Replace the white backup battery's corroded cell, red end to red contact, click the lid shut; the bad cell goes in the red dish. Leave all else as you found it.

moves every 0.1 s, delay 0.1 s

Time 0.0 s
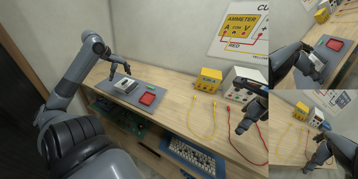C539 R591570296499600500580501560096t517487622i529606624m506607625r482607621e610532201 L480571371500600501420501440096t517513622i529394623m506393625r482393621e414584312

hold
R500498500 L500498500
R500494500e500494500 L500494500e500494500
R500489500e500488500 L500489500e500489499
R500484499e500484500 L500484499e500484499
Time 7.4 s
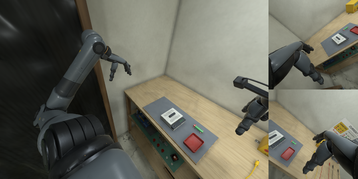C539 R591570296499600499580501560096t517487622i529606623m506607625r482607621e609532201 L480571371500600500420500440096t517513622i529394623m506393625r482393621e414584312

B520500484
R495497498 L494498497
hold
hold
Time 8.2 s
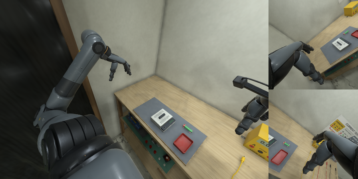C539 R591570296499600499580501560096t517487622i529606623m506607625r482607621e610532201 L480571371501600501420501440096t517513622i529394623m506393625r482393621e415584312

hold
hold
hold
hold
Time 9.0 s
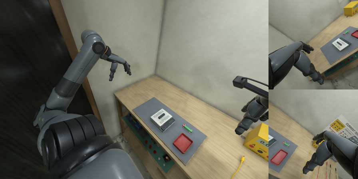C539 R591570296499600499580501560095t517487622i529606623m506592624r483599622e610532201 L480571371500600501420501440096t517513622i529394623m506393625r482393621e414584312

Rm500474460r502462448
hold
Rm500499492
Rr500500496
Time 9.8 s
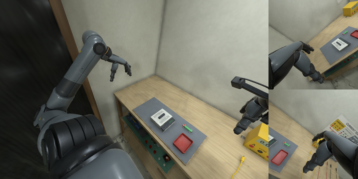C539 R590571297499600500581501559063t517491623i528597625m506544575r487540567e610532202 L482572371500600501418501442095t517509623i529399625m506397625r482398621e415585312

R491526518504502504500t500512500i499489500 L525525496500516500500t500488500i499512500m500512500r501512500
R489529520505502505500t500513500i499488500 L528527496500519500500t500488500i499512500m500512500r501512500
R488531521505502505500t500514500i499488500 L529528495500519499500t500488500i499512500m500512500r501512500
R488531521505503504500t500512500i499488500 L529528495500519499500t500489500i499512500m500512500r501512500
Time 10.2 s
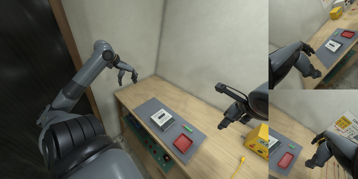C539 R586582305493600505582503557041t517506623i527581625m506544575r487540567e610538208 L492582369500600500407500464065t517494624i527414625m506412625r484413621e417587313

R488531521505503504500t500510500i500495500 L528528495500519500500t500490500i499512500m500512500r501512500
R488530521505502504500t500508500i500495500 L529528495500519500500t500491500i500505500m500505500r500505500
R488531520505502504500t500508500i500497500 L529529495500520499500t500497500i500504500m500505500r500505500
R488531520506503505500t500503499i499491498m500500499 L529529495500520499500t500497500i500502500m500503500
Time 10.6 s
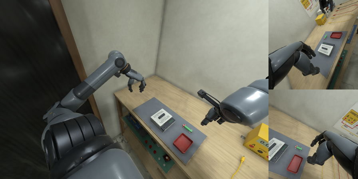C539 R580596314487598513584504554022t517519624i526571625m506544575r487540567e608546216 L505595367500600500400500492039t517482624i526427625m506426625r485426621e420587317

R488531521506503505500t500499500i500499500 L529528495500519500500t500500499i500502500m500501500
R488531521505502504500t500502500 L529528494500519500500t500491498i500506499m500502499
R488531521505502504500t500511498i499492498m500500499r500500499 L529528495500519499500t500498500i500501500m500501500
R488531520506503504500t500500501i500501500m500500501r500501500 L529528495500519499500t500494499i500503499m500502499
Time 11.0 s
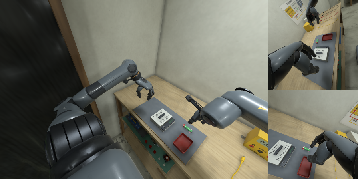C539 R575610324481596521586506551018t517521623i525567625m506544574r487540567e605554223 L518608365500600500403500523034t517479623i526430625m506428624r485429621e427587324

R488530520506503504500t500500501m500500501 L529528495501519500500t500502501i500497500m500500501
R488531520505502504500r500500501 L529528495501519500500
R488531521506502504500e486525513 L529528495500519499500
R488531521506503504500 L529528495500519499500
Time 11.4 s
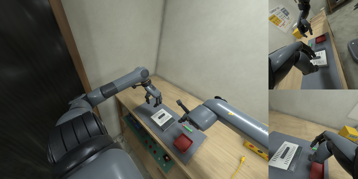C539 R569623334476593529587507549015t517524624i525567625m506544575r487541567e600563229 L531620363499600500414499550031t517476623i526430624m506429625r485429621e439589331

R489530520505503504500 L528527495500519500500
R490527518505502504500 L526524495500517500500
R492522514505502503500 L522520496501514499500
R494516509503502502500 L515514497501510500500
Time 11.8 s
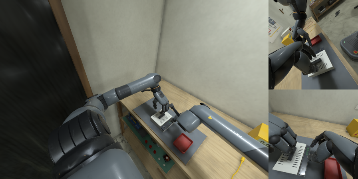C539 R564637343471589537588509546015t517524624i525568625m506544575r487540567e593573235 L544632361500600499431500573032t517477624i526429624m506429625r485429621e455592336

R496509505502501501500 L508508497500506500500
R498503502 L503503498
hold
hold
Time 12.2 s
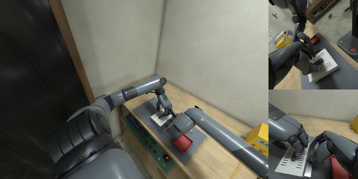C539 R562642346470587540589510545015t517524624i525568625m506544575r487540567e590576237 L548637360500600500440500580032t517477624i526429624m506429625r485429621e461594337

R500500500
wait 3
L500501500
R500503500 L501502499
R500505500 L502504498
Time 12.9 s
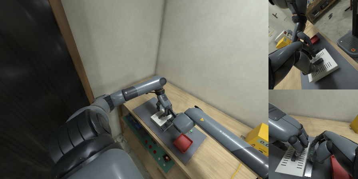C539 R562642346471587540589509545015t517524624i525568625m506544575r487540567e590576237 L548637360500600500439500579032t517477624i526429624m506429625r485429621e461594337

R499505500 L502505498
R499505500 L502505498
R499505499 L502505498
R499505499 L502505498
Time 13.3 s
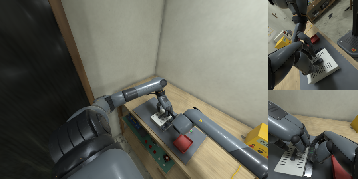C539 R562644346470587540589510545015t517524624i525568625m506544575r487540567e590577237 L549639359500600500439500579032t517477624i526429624m506429625r485429621e462595336

R500505500 L502505498
R500505500 L501505498
R500505500 L500505499
R500505500 L499505500
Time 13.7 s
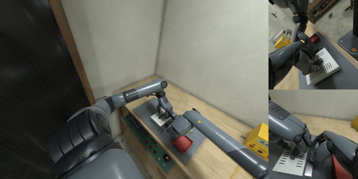C539 R561646346470587540589510545015t517524624i525568625m506544575r487540567e589578237 L550642358500600500439500579032t517477624i526429624m506429625r485429621e462595336

R500505499 L500506500
R500504499 L500506500
R500502500 L500505500
L500505500
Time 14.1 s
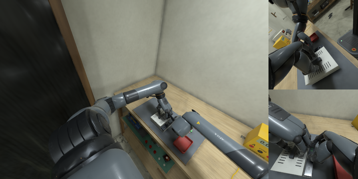C539 R562648346471587540589510545015t517524624i525568625m506544575r487540567e588579237 L550644359500600500439500579032t517477624i526429624m506429625r485429621e462596335

L500505499
L500500500
hold
hold
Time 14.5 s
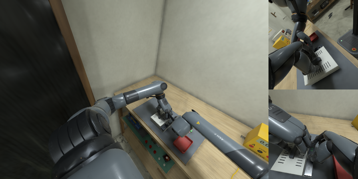C539 R562648346471587540589509545015t517524624i525568625m506544575r487540567e588579238 L550645359500600500439500579032t517478624i526429624m506429625r485429621e463596335

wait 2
Lm500500499
L500500500t500496500i500502501m500504500r500504500
R500502500 Lt500495500i500504500m500505500r500505500
R500504500 Lt500495500r500505500
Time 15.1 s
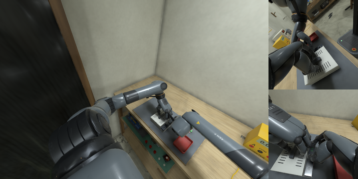C539 R562648346471587540589509545015t517524624i525568625m506544575r487540567e588579237 L550645359500600500439500579030t517476624i526429625m506431625r485431621e463596335

R500505500 Lt500495500i499506500m500505500r500505500
R500504500 Lt500496500m500505500r500505500
Lt500496500i500504500m500505500r500505500
Rt500500499 Lt500496500i499506500m500506500r500505500
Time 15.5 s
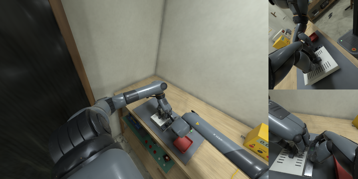C539 R562650346470587540589510545015t517524624i525568625m506544575r487540567e588579238 L550645359500600500439500579018t517471624i525435625m506437625r486437621e463596335

Rt499500499 Lt500495500i499506500m500506500r500505500
Lt499500500i499505500m500506500r500505500
R500502500 Lt500501500i499506500m500501500r500506500
R500504500 Li499506499m500500499r500500499
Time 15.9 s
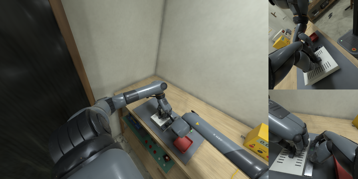C539 R562650346470587540589510545015t517524623i525568625m506544575r487540567e588580238 L550645359500600500439500579012t517470624i525441625m506442626r486442622e463596335

R500507500 Lt500497499i500502499m500502499r500502499
R500510500t500505499i500496499m500500498r500500498 Lt502481494i499508496m500507497r500503499
R500513500t500509498i499492498m500500497r500500497 Lt503468487i499515493m500511496r500504499
R500515500t500512498i499489497 L500500501500500500500t505460481i498521490m500512494r500505498
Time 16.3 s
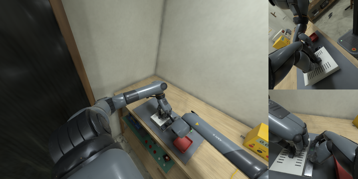C539 R562650347470586541589509545015t518524623i525567624m506544574r487540566e588580238 L550645359500600500439500579010t516469624i524443624m506443625r487443621e463597336

R501517500t500513497i499489497m500500497r500500497 Li498520491r500506497
R502517501t499510499i500495499m500500497r500500497 Lt506462482
Rt497496502i501510503m500500503r500500503 Lm500512494
R504516502t495494502
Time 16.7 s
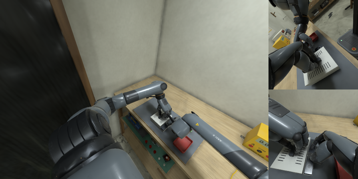C539 R561651347469586540588511546004t521529622i524556622m506544570r487540563e588580239 L550645360500600501439500579008t516468623i524444624m506444625r487443621e463597336

Rt493493502i501513503r500500504
Rt492494502i501513504
Rt491494502i501515504
Rt491493501i501515503
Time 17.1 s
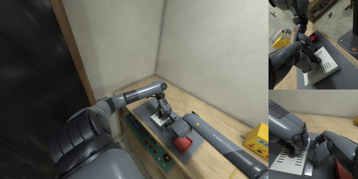C539 R562651347469586541588510546009t521527623i525561623m506544575r487540567e588580238 L550645359500600500439500579008t516468623i524444624m506444625r487443621e463597336

R501519500t491493501i502516503 L500498502
R501520500t490492501i501516503 L500496503
Ri501515503 L499495504
Rt489491500i501516502 L500495505
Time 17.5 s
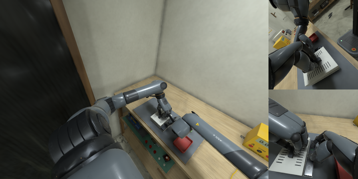C539 R562651348469585542588510546010t520528624i525565624m506544575r487540567e588580239 L550643360500600500439500580008t516468623i524444625m506444625r487444621e463596337

Rt489490500 L500491506
Rt489489500i502516502 L499487510
Rt488489500 L495488523
L491492537
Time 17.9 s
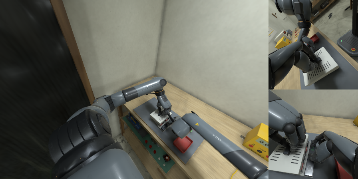C539 R562651348469585542589509545012t519527623i525568624m506544575r487540567e588580239 L548638362500600501439500580008t516468623i524444625m506444625r487444621e462595338

Rt488488500 L488498548
L487505552
L488514548
Rt489488501 L490521539t507463482r500505498
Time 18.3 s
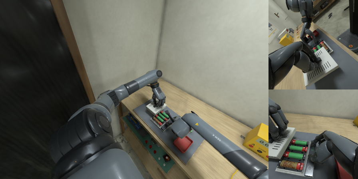C539 R562650348470585542589509545015t517526623i526570625m506544575r487540567e588580239 L543637382501600500439501579008t516468623i524444625m506444625r487444621e468589341

L494524525
Ri501510502 L499523513501500501500
L501518506
Ri501509501 L502512503
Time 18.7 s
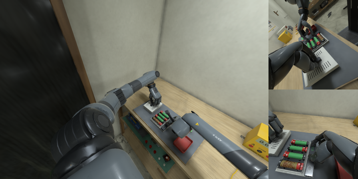C539 R562650348469585542589509546016t517525624i526571626m506544575r487540567e588580239 L540646390500600500439500579008t517468623i524443625m506444625r487444620e477587343

Rt489488500i501509501 L501507503
Ri501509501
Ri501508501
hold
Ri501507500
hold
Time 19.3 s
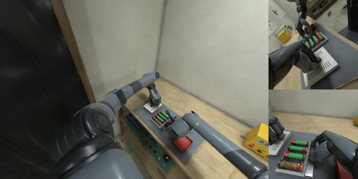C539 R562650348469585542589509546016t517525624i526570626m506544575r487540567e588580239 L540648390500600501439500579008t517467623i524443625m506444625r487445620e478588342

Ri500506500 L502503503
Rt489488500 L503504505
Ri500504501 L503504505
hold
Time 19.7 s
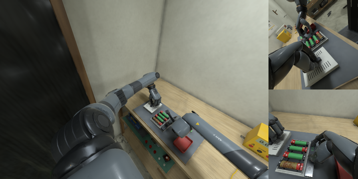C539 R562650348469585542588510545017t517525624i526571625m506544575r487540567e588580239 L540648390500600501439500579008t517467623i524443625m506444625r487444620e479588342

Ri500503501
Ri500503501
Lt505464484i498520491r500503499
Ri500502501 Lt502482494i499510496m500506497r500502499
L501504502t500501500i500499500m500500501r500499500
Ri500502501 Lm500499500
